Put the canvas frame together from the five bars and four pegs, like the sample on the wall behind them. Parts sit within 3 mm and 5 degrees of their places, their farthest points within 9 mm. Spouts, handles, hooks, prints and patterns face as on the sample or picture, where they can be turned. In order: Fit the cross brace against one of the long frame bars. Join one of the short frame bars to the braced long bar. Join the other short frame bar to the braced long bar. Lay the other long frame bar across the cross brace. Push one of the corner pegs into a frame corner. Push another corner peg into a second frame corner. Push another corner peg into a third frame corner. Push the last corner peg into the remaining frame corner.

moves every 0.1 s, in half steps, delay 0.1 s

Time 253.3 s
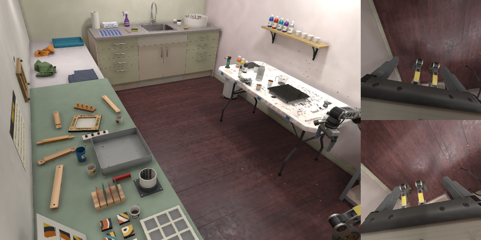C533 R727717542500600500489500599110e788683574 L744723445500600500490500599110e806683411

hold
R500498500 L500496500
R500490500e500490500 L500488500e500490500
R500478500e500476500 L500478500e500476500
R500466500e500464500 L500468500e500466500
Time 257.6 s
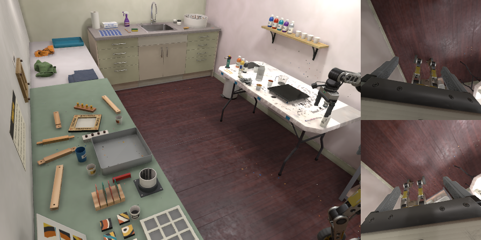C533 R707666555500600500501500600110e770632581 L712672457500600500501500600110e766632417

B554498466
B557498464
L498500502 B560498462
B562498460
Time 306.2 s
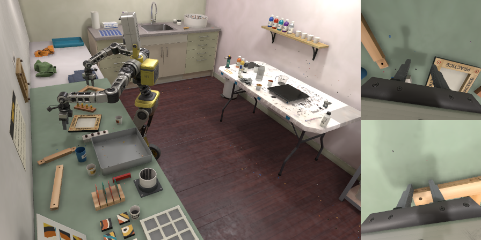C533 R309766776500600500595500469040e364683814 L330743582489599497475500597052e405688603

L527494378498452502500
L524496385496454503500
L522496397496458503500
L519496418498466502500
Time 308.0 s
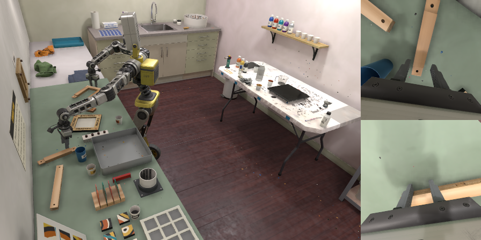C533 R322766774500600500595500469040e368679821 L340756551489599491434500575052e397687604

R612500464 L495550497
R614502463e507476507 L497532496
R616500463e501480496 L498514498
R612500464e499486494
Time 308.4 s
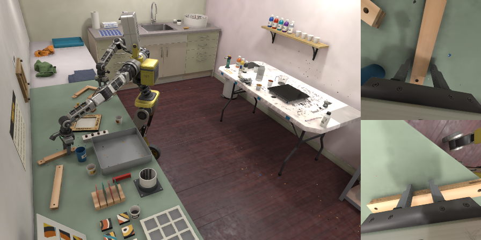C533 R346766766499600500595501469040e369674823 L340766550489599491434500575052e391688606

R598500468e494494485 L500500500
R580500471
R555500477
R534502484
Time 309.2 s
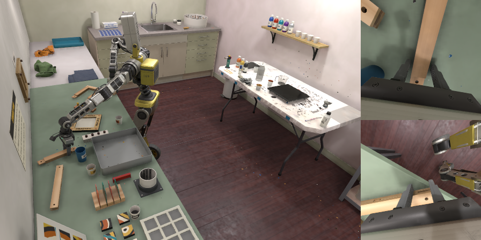C533 R369766758500600500595500469040e367673820 L340766550489599491434500576052e391688606

hold
hold
L500500500500500500460
L500500500500500500460
L500500500500500500460
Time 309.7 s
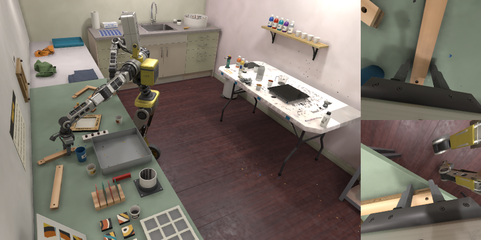C533 R368766758500600500595500469040e367673820 L340766550489599491434500575035e391688606

L500500500500500500490
L500500500500500500490
L500500500500500500490
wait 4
L500492500
L500482500
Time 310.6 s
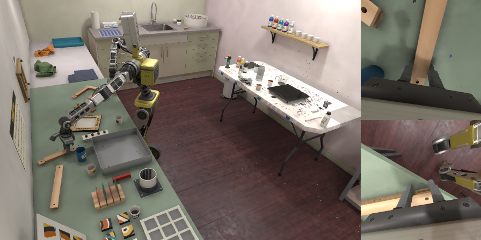C533 R368766758500600500595500469040e367673820 L340765550489599491434500576035e392688606

L500472500
L500462502
L498442511500502500500
L496426525500506500500
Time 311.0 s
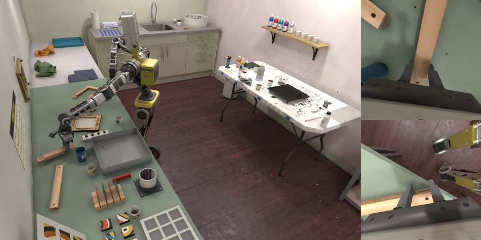C533 R368766758500600500595500469040e367673820 L339757551489599491435500576035e397686604

L490414550500518500500
L486414575500532500500e552510494
L480436601500548500500e544516497
L476462617500560500500
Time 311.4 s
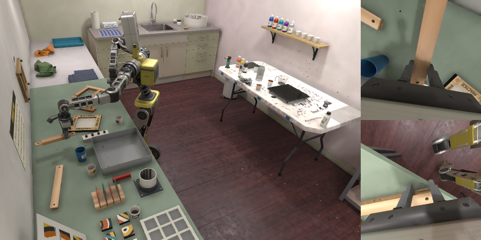C533 R368766758500600500595500469040e368673820 L336740566487599493454500589035e408688603

L476484627500566498500
L477498631502568498500
L477504633502570500500
L481506635502570500500
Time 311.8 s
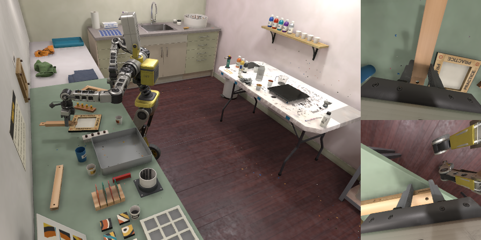C533 R368766758500600500595500469040e367673820 L331737593485599499501501600035e411688603

L487504636502570500500
L491504635502570498500
L498504636502570498500
L506502635502570500500
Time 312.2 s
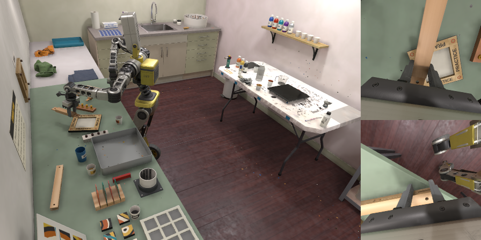C533 R368766758500600500595500469040e367673820 L329738622488599506551501586035e406687603

L513502632502570500500
L521502630502568500500
L527502629502568498500
L533500626502568498500
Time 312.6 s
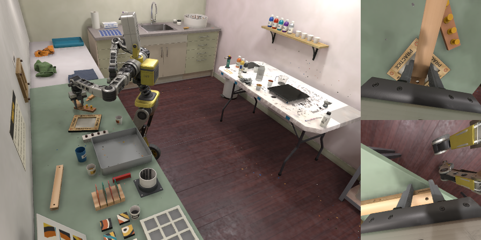C533 R368766758500600500595500469040e367673820 L333738650493599511587501549035e398685604

L537500626502568500500
Re500498500 L540500623502568500500e429486524
L548502620502568500500e422482533
L549508616502564500500e416480542
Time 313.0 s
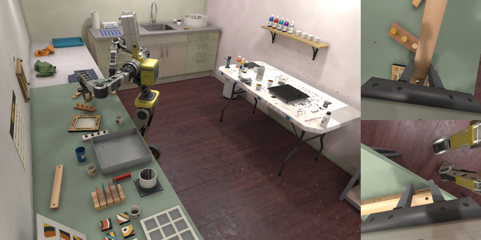C533 R368766758500600500595500469040e367673819 L342738677500599514600500500035e382682609

L549534603500554500500e413494551
L541560589500542500500e418508554
L529582568502524500500e433524549
L520592549e448530543
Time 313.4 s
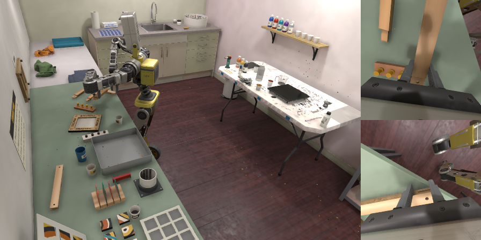C533 R368766758500600500595500469040e367673819 L351750696504599512595500468035e364683620

L514584538502500500500
L509566533
L505546521
L501528508
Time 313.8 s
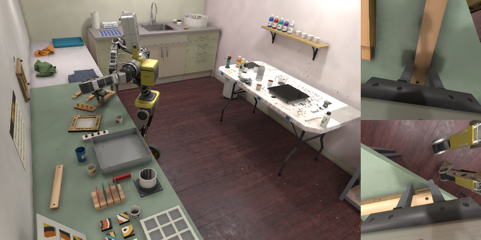C533 R368766758500600500595500469040e368673820 L354765703504599513595500468035e357690627

L500512500
hold
L500504498
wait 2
R499500496 L500504500
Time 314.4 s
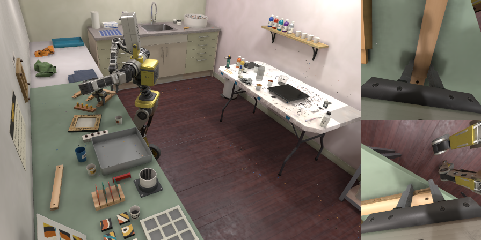C533 R368766758500600500595500469040e368673820 L354766704505599514595500468035e357690627

R499500494 L501504504500498500500
R497500494500502500500 L501504506
R497500496 L502504510
R497500494498500500500 L504504514502500500500
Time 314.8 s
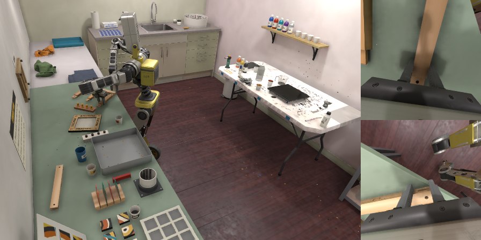C533 R368766757500600500595500469040e367674819 L354766705504599513595500469035e356691629

R496498490 L505502515504500499500
R496498486496500503500 L505502519506500499500
R495498481492500503500 L506500525
L509500529508500499500
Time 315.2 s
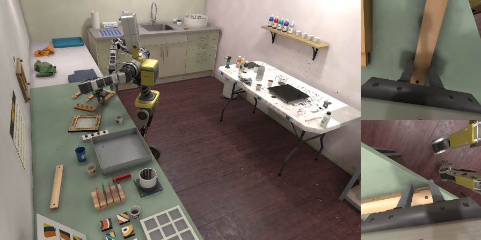C533 R368766757500600500595500469040e367674819 L354766706504599513595500468035e355691630

L509500529508498499500
L511500529
L511500529
hold
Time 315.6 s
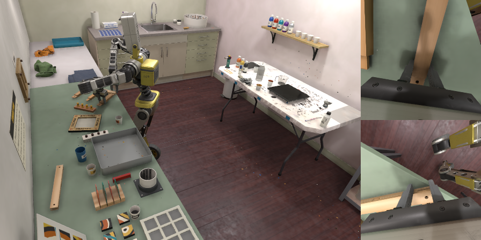C533 R368766757500600500595500469040e367674819 L355766708504599513595500468035e354691631

hold
hold
R492496477 L510500525
R492496475 L511500531510498498500
L514500534
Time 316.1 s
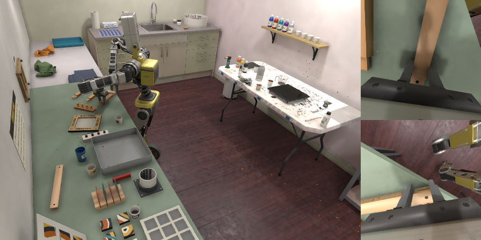C533 R368766757500600500595500469040e367674818 L355766709504599513595500469035e353691632

L514500534
L512500535
L512500535
L512500535
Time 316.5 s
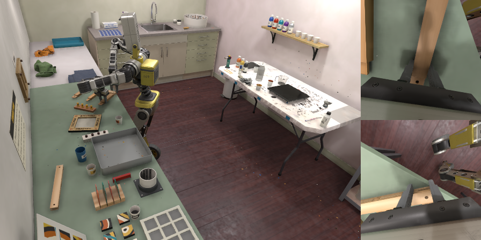C533 R368766757500600501595500469040e367674818 L356766711504599513595500469035e351692635

R492496475488502504500 L512500535
R490496473 L512500535
R489496469488500504500 L511500533512498496500
L513500530
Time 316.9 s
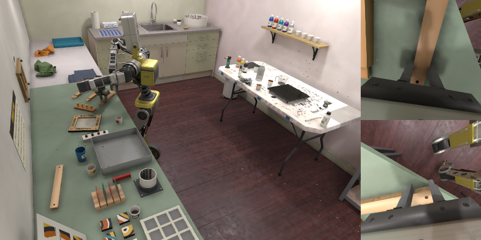C533 R368766757500600500595500470040e367674818 L357766713504599513595500469035e350692637

R487496470 L513500528512500498500
R488496476490502504500 L510500523510500498500
R492498485492502503500 L508502515508500497500
R495498493496502501500e500494498 L505502507504500497500
R498500498498502500500 L502504502502500500500
R498500498 L502504500
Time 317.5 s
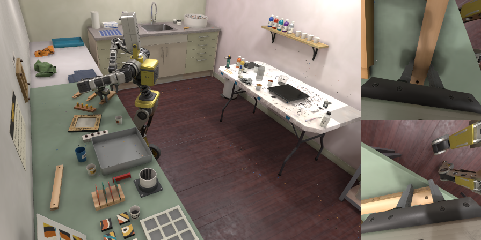C533 R368766757500600501595500470040e367673818 L357766714504599513595500469035e350692637

hold
hold
L500500500500500500500
hold
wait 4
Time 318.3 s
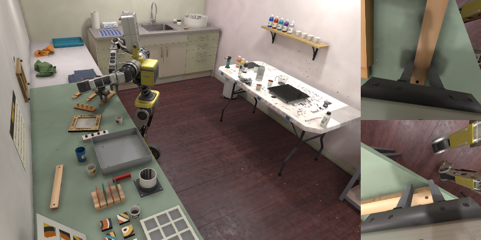C533 R368766757500600500595500469040e367673818 L357766713504599513595500469035e350692637

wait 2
R498492502500500500508 L500500500500500500517
R501482504
R503472506 L500494500
R499464506 L500486500502500498500
R479450509 L500476500
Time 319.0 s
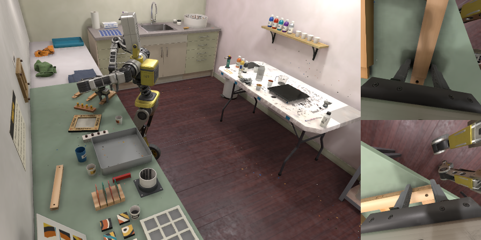C533 R368761757500600500595500469048e369669821 L357765713504599513595500469052e350692636

R458440515 L500464498500498500500
R427442524 L488444486498494500500
R404450532 L471432468496486501500
R402460532 L444436442492464501500
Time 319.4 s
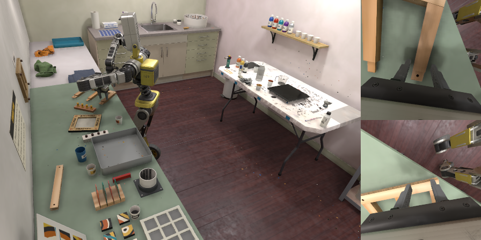C533 R357749761500600499595500469048e374664826 L355755711504599513596500473052e353686632

R413470528e502496500 L424448419486444502500
R438482520 L419464414484438501500
R462490514 L429476422486440500500
R483496507 L448486444490456500500
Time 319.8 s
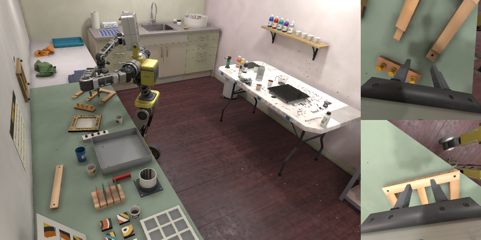C533 R340743767500600500595499469048e374664826 L339745695500600504599500512052e361682623

L468492465492474499500e507492493
L485496484496488499500e502490498
hold
hold
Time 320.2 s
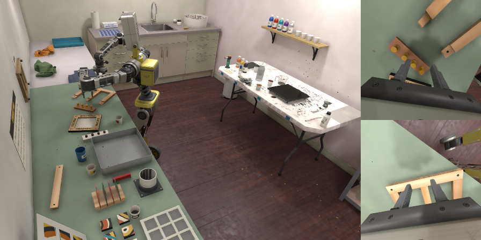C533 R339743767500600500595500469048e374664826 L333743688500600500596500529052e362681622

L500500500
hold
B499500495
B497500486
B495500475
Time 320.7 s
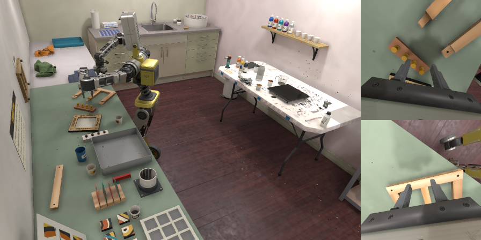C533 R340743769500600500595500467048e376664827 L333743690500600500596500528052e361681624

L500500502 B494500466
R500500502 B492500457
B491501448
L500500502 B489501441
